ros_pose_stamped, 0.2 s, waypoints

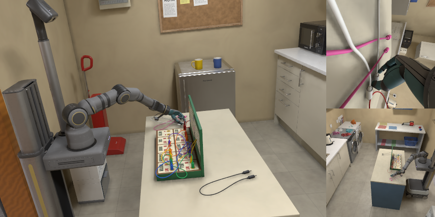R 611 341 10, 55 -53 -64, 70 71 0, 15, tips 12 20 105, 12 59 106, 5 36 62. Base. Camera 466 -1264 756, 2 93 -37, 99 -5 -9
pose: {position: {x: 0.6105, y: 0.3411, z: 0.0095}, orientation: {x: 0.343, y: 0.839, z: -0.159, w: 0.391}}
gripper: {position: 0.0148}
thumb: {thumb_x: 0.0118, thumb_y: 0.0200, thumb_z: 0.1045}
index: {index_x: 0.0123, index_y: 0.0586, index_z: 0.1056}
middle: {middle_x: 0.0053, middle_y: 0.0362, middle_z: 0.0623}
base: {forward: 0.0000, left: 0.0000, turn_left: 0.000}

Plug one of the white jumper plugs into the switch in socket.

pose: {position: {x: 0.6089, y: 0.3388, z: 0.0093}, orientation: {x: 0.343, y: 0.840, z: -0.159, w: 0.390}}
gripper: {position: 0.0037}
thumb: {thumb_x: 0.0130, thumb_y: 0.0262, thumb_z: 0.1045}
index: {index_x: 0.0135, index_y: 0.0488, index_z: 0.1055}
middle: {middle_x: 0.0053, middle_y: 0.0371, middle_z: 0.0624}
base: {forward: -0.0001, left: 0.0007, turn_left: 0.000}
